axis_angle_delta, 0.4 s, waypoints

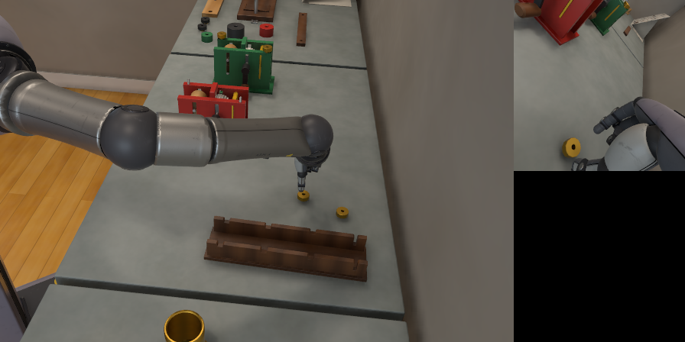R 537 -383 866, 1 -1 -100, 70 72 0, 23, tips 13 15 105, 12 64 106, 5 36 62, -8 34 55. Base. Camera 33 -970 1515, 43 64 -64, 85 -53 4

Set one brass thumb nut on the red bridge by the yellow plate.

position: 0.1 -0.4 0.0; rotation: 0.14 0.23 -0.96 2.1; gripper: 2.3; thumb: 0.0 0.0 0.0; index: 0.0 0.0 0.0; middle: 0.0 0.0 -0.1; ring: 0.0 0.0 0.0
base: 0.0 0.0 0.0
